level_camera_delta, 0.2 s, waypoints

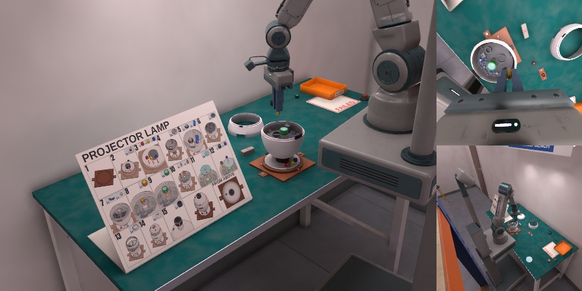R 152 604 1337, 1 100 0, -30 0 95, 11. Base. Camera 790, -2 48 88, 100 5 0

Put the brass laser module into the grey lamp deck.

R482501448499470501489 B500500500
